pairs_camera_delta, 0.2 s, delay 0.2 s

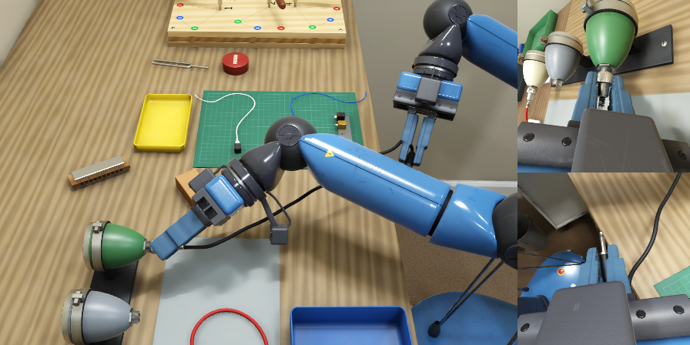R 237 -26 925, -28 96 -6, -93 -25 25, 11. L -128 101 807, -78 63 -4, 2 9 100, 18. Base. Camera 709, 0 -72 -70

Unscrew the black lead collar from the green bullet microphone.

R: position x=+0 y=+0 z=+0 rotation rx=+0.0 ry=+0.1 rz=+0.0 grip=-11 | L: position x=+0 y=+1 z=+0 rotation rx=+46.5 ry=+0.5 rz=-0.9 grip=-10 | base forward=+0 left=+0 turn_left=+0.0
